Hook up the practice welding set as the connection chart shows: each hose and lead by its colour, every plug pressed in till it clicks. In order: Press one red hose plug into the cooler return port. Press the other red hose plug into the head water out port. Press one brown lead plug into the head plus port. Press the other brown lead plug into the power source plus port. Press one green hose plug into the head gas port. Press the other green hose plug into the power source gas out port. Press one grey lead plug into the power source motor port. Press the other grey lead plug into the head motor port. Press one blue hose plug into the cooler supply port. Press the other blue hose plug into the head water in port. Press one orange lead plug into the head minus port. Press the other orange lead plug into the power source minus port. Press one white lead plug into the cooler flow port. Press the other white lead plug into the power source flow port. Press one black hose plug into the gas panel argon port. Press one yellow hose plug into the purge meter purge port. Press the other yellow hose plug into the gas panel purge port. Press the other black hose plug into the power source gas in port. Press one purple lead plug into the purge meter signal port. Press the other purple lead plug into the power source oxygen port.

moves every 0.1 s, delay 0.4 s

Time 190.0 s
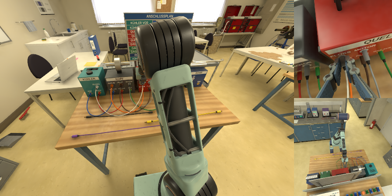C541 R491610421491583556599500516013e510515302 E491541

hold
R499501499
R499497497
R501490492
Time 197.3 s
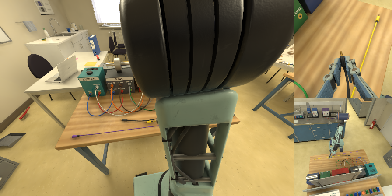C541 R559614371547581534572486432014e511507277 E491541

R518499513501491500500
R516499515501490500500
R505499524501487501500
R493499533501485502500e504505522
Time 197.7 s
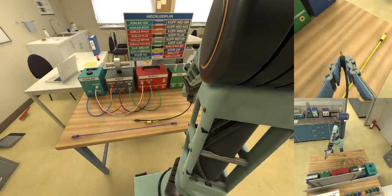C541 R578613374537582544588486454014e528505276 E491541

R483500538501483502500
R475501537501482503500
R473502535501482504500
R472503535501482505500
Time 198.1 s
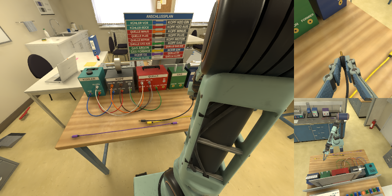C541 R582613383527582550594488469014e530505281 E491541

R474507536501483506500
R476513537501484506500
R482520535500487504500
R490524531500492502500
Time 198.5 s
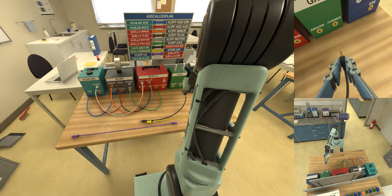C541 R571614399510583555600493494014e533508291 E491541

R495517524501496501500
R497507518
R498500510500500500500
hold
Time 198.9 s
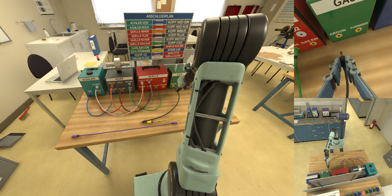C541 R562621414492583555599500514014e539514305 E491541

R500500500
hold
hold
R502500503
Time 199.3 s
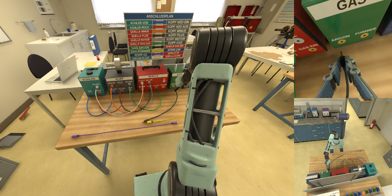C541 R561624421490583555599500516014e541519313 E491541

R504500506501500500500
R505500508
R503500509501500500500
R501500510
R499501510
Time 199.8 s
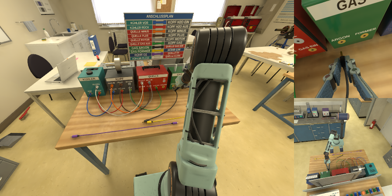C541 R561624421491583556599500516014e541519313 E491541

R499500510
R498500510
R498499510
R498499510
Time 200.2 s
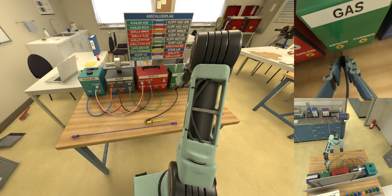C541 R563625425491582556599500516014e542521316 E491541

R499500510
R498500513
R498499513
R498499515
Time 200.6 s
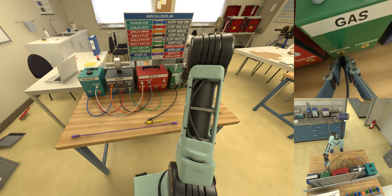C541 R562625429490582556599500516014e541523318 E491541

R498499515
hold
R499499509
R499499506
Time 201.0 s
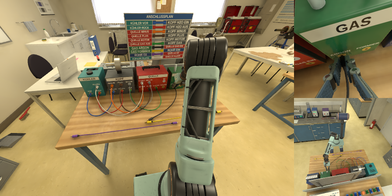C541 R562625432490583555599500517014e540525322 E491541

R500499503
R500499499
R500499498
hold
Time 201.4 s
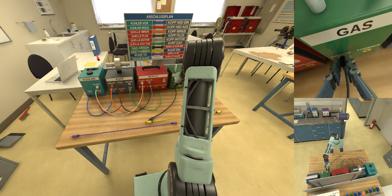C541 R561625433490583554599500517014e540526323 E491541

hold
R500499499500500500511
hold
hold
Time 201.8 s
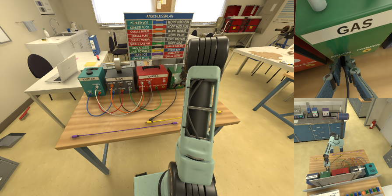C541 R561625432491582557599500516014e541524320 E491541

hold
R501497497
R502491493
R505482485500501500500
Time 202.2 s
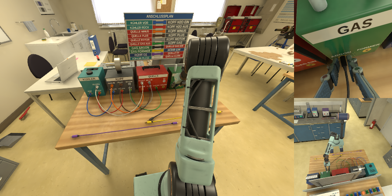C541 R561624432491582557599500516025e541524320 E491541

R509475477500504500500
R514475472500509500500
R519483472500514500500
R522491474499517501500
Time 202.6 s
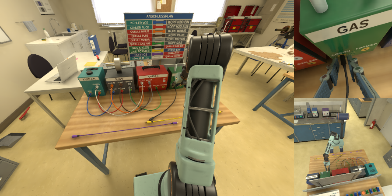C541 R562623431491582557599500516025e540523318 E491541

R525497476499519501500
R526500478499519500500
R526500478499518500500e485496493
R526499478500518500500
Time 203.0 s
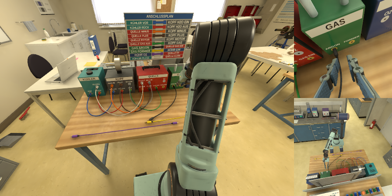C541 R569613419500581558600500500025e538515308 E491541

R526499477500519500500
R526500477499519500500
R526499478499519500500
R526500478499518500500
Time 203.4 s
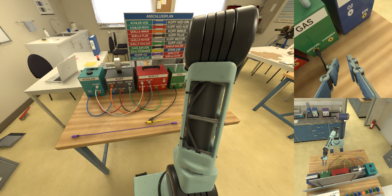C541 R581612409515582555596501473025e533513302 E491541

R526500477499518499500
R526499477499519499500
R525499477500519500500
R526499477500518500500
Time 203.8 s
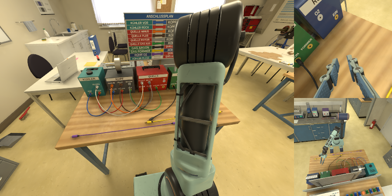C541 R590611400528582550587501450025e527512301 E491541

R526499477499518500500
R526499478499519500500
R525500478499519500500e486515521
R526501476500519500500e488516522
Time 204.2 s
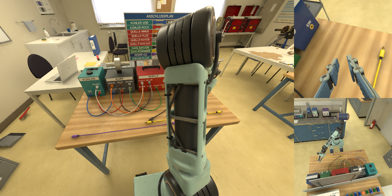C541 R602611390541582540570501428025e521514303 E491541

R526500477500519500500e492516521
R525504477500518500500
R523513479499515499500
R518519484499511499500
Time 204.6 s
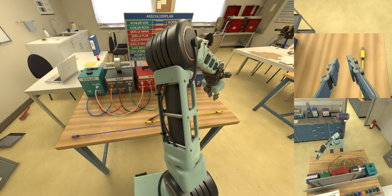C541 R615610379551582525544500410025e516518310 E491541

R510520492500506500500
R503515497500503500500
R500507499
hold
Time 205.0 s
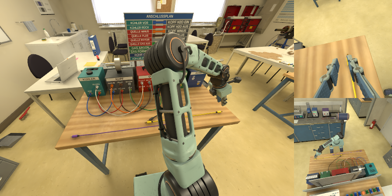C541 R625614370556582512521500402025e515525319 E491541

hold
R500507500500499500500
R501515500
R501521500
